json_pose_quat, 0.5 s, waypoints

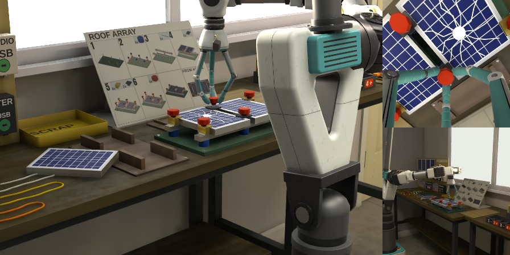R 584 -266 76, 0 0 -100, 93 36 0, 24, tips 0 -19 198, 15 9 199, -16 9 198. Base. Camera -681 981 525, 71 -65 -29, -68 -74 0
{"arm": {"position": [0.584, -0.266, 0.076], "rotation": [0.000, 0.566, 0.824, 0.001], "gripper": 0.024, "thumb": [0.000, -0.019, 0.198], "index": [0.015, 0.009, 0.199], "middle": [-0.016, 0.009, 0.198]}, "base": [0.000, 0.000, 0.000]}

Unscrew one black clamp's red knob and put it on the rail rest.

{"arm": {"position": [0.590, -0.267, 0.110], "rotation": [-0.001, 0.862, 0.507, 0.001], "gripper": 0.009, "thumb": [0.000, 0.003, 0.190], "index": [-0.016, -0.011, 0.183], "middle": [0.013, -0.009, 0.184]}, "base": [0.000, -0.001, 0.000]}
